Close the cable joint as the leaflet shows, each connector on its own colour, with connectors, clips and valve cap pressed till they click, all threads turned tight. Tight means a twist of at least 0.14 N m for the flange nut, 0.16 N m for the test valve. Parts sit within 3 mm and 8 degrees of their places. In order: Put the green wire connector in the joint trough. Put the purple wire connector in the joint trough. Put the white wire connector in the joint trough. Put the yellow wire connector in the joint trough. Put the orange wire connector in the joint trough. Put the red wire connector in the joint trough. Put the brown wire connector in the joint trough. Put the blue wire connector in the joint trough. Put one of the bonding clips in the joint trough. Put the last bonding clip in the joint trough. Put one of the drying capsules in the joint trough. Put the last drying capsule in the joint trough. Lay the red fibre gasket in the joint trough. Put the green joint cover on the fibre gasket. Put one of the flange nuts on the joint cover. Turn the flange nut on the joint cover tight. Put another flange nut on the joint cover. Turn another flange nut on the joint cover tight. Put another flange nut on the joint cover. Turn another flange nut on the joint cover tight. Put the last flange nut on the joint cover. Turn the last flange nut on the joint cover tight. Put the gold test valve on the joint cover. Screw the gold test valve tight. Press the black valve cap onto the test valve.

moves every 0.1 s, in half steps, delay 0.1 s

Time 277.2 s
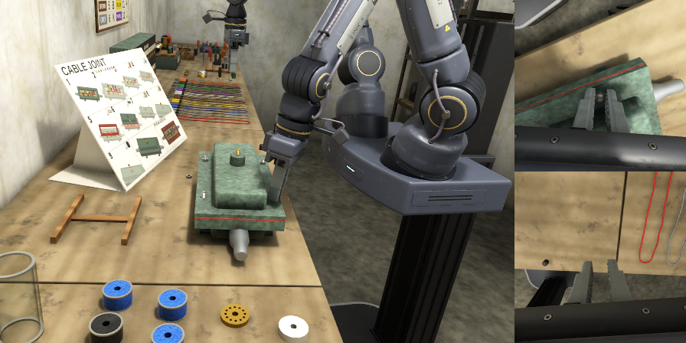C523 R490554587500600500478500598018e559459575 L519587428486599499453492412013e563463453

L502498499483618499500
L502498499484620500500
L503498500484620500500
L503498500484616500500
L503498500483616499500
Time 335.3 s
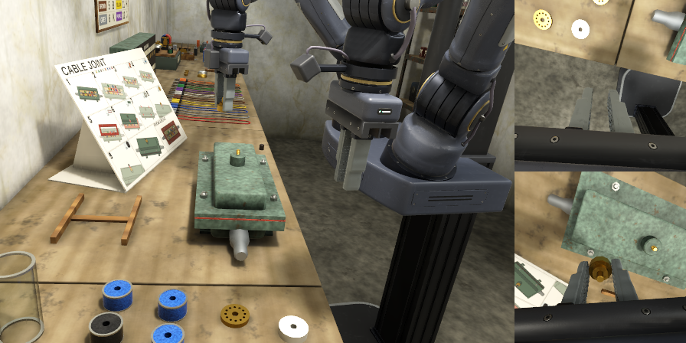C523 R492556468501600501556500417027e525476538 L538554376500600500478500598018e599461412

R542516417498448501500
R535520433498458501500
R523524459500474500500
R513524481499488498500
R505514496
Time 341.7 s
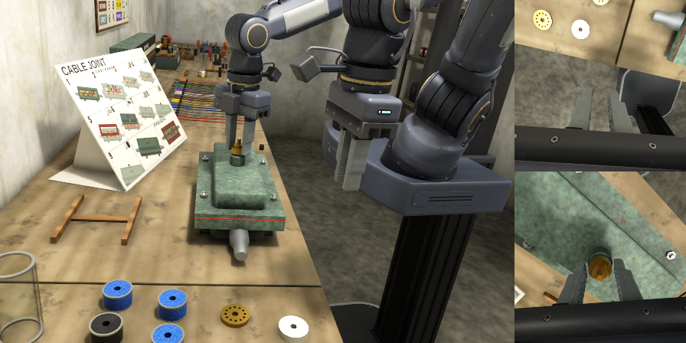C523 R500572450500600500577500436033e564484486 L538554376500600500478500598018e599462412

R503498503
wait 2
R503496503500450500500
R503494503500402500500
R501496502498378501500
R501498502498378501500e477484522
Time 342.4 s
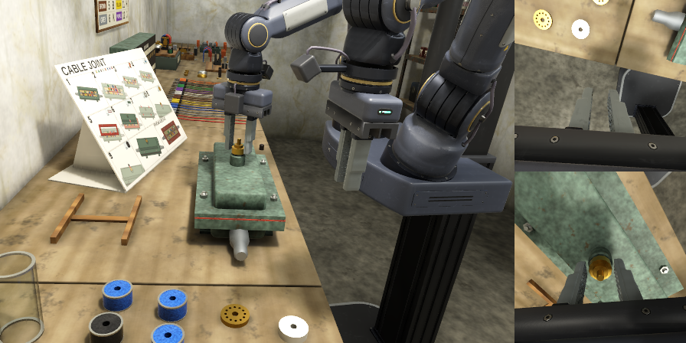C523 R500572450500600501594500466033e562482488 L538554376500600500478500598018e599462412

R503498503500380500500
R501498502500376500500
R501498502500376500500
R500498503500376500500
R501498504500378500500
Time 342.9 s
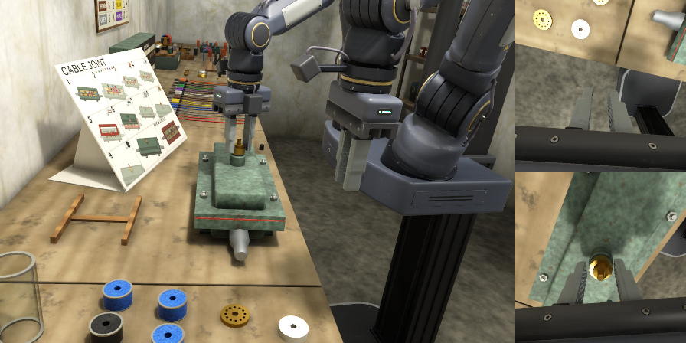C523 R500571450500600500572500569033e555478495 L538554376500600500478500598018e599461412

R503498503500380500500
R503498503500380500500
R501500502500380500500
R501500502500378500500
R501498502500378500500e473504521
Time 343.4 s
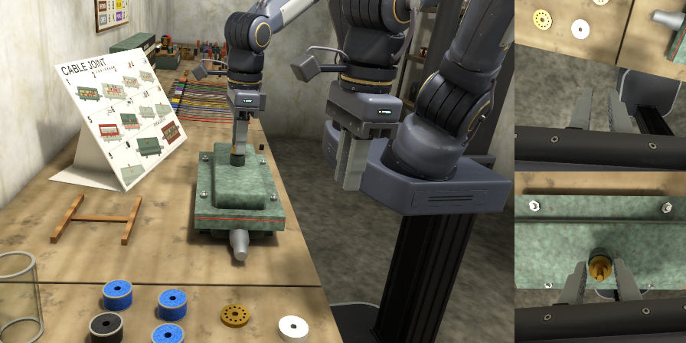C523 R500572450500600500471500596033e546476503 L538554376500600500478500598018e599461412

R503498503500380500500
R503498503500378500500
R503498503500378500500
R501498502500380500500
R503500503500378500500
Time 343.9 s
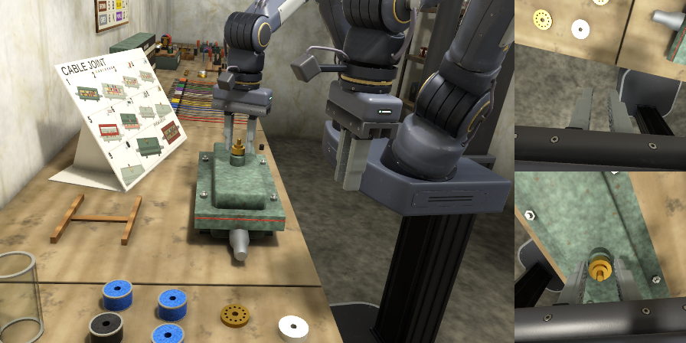C523 R500571450500600500401500517033e538477509 L538554376500600500478500598018e599462412

R503500503500376500500
R503498503500376500500
R500498503500380500500
R501498502500380500500
R501500502500378500500
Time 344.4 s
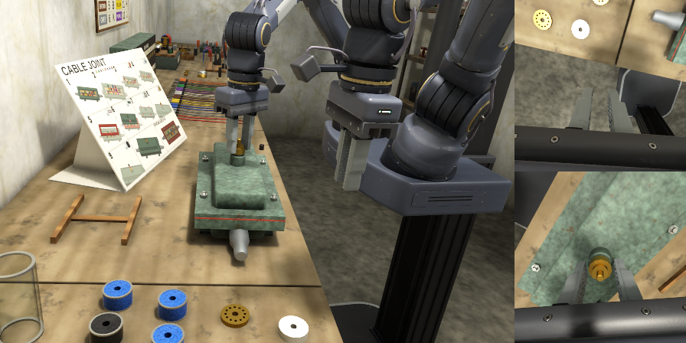C523 R500571450500600500441500419033e530480515 L538554376500600500478500598018e599462412

R503500503500378500500
R503500503500378500500e478514514
R503498503500378500500
R501498502500384500500
R500500503499416498500
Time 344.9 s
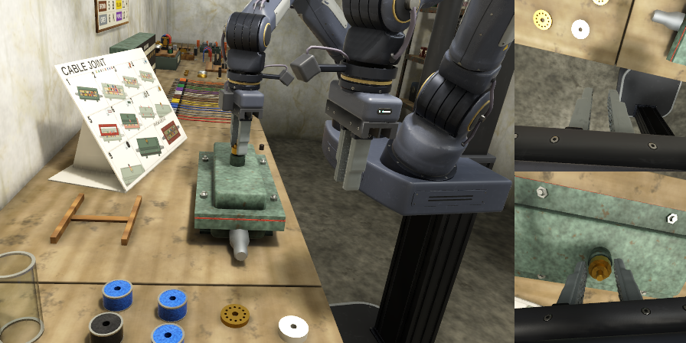C523 R500571450500600501545501411033e524484519 L538554376500600500478500598018e599461412

R501498502499454498490
R503498503500482500500
hold
hold
hold
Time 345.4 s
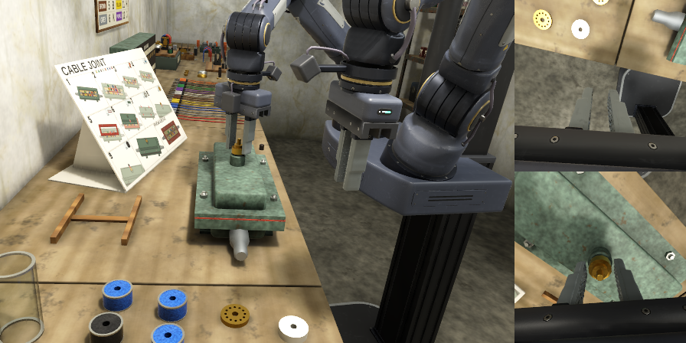C523 R500571450500600501577500437033e522486521 L538554376500600500478500598018e599461412

hold
hold
R501498502500500500495
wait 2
R501498502498548501500
R501498502498596501500
R501498502500616500500
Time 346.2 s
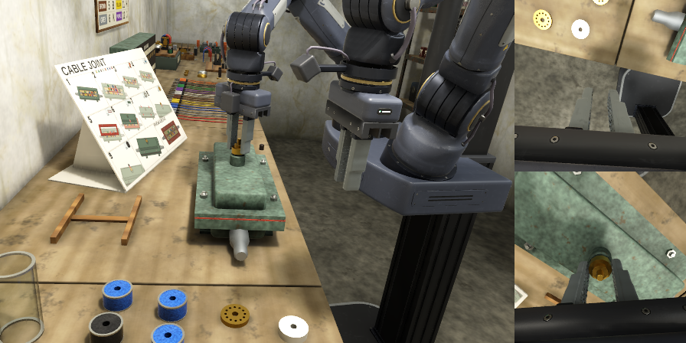C523 R500571450500600500569500427027e522485520 L538554376500600500478500598018e599461412

R501498502500618500500
R501498502500618500500
R501498502500618500500
R501498502500620500500
R501498502501618502500
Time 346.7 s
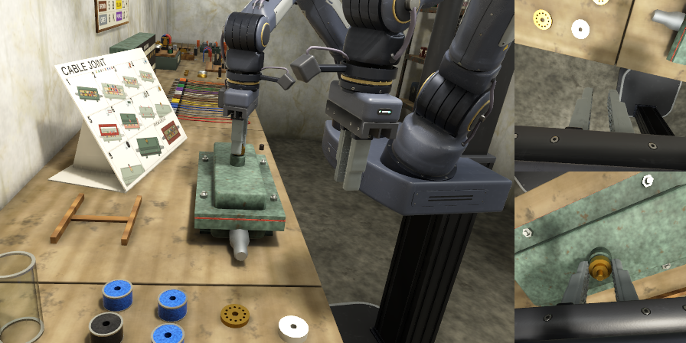C523 R500572450501600500469500405027e528481516 L538554376500600500478500598018e599461412

R501498502501622502500
R501498502500620500500
R501498502500618500500e533490474
R501498502500616500500
R501498502500618500500
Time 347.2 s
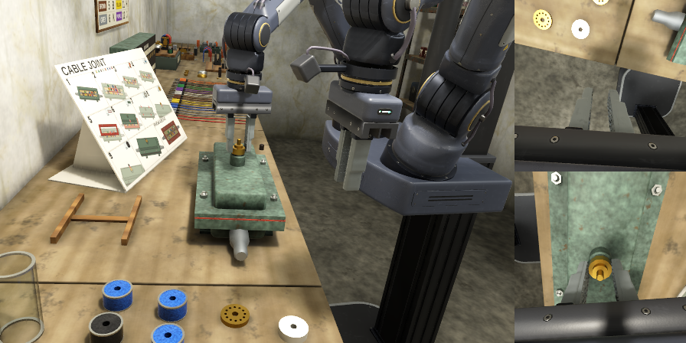C523 R500572450501600500401501483027e536478511 L538554376500600500478500598018e599461412

R501498502500620500500
R501498502500618500500
R501498502500620500500
R501498502500620500500
R501498502500618500500
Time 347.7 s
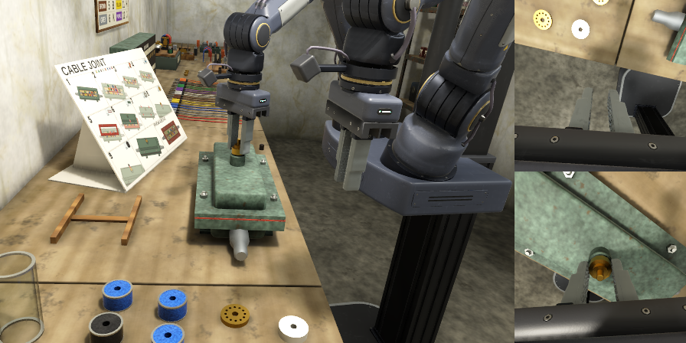C523 R500572450501600500439501579027e544476505 L538554376500600500478500598018e599462412

R501498502501618502500
R500498503501620502500
R500498503500618500500
R500498503500620500500
R500498503500618500500e532514467
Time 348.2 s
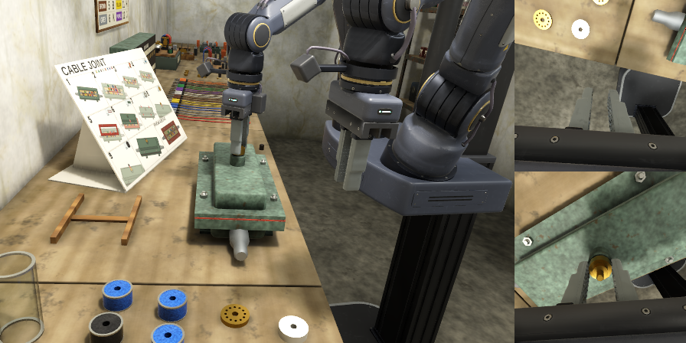C523 R500572450500600500541500591027e551477498 L538554376500600500478500598018e599461412

R500498503501618502500
R500498503501620502500
R500498503500620500500
R500498503500620500500
R500498503500620500500
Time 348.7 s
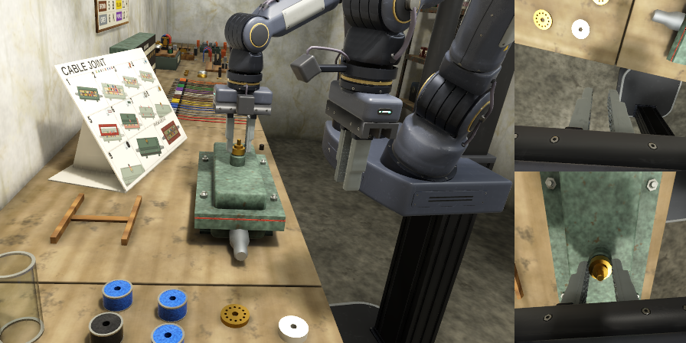C523 R500572450500600500600500508027e559480491 L538554376500600500478500598018e599462412

R500498503501620502500
R500498503501614502510
R500498503500570500506
R500498503500526500500
hold
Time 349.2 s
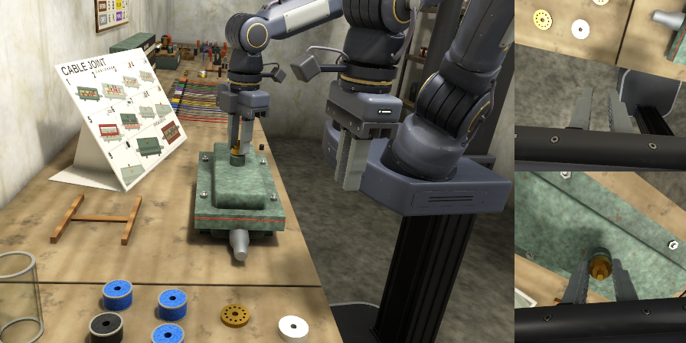C523 R500572450500600500564500423027e565485485 L538554376500600500478500598018e599462412

hold
hold
hold
hold
R503500503500500500500
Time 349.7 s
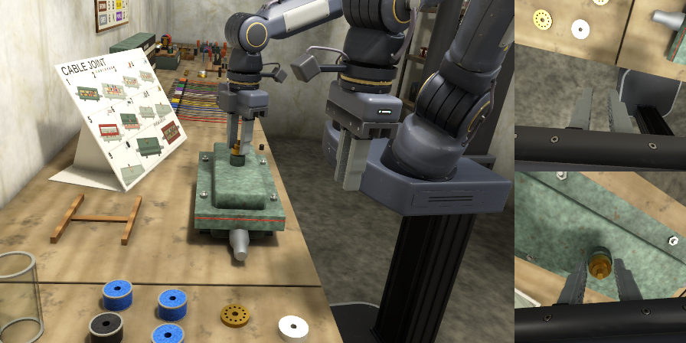C523 R500572450500600500562500422033e565485485 L538554376500600500478500598018e599462412

hold
R503500503
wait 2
R503498503500450500500
R503498503500402500500e485486516
R500498503498380501500
R501500502500378500500
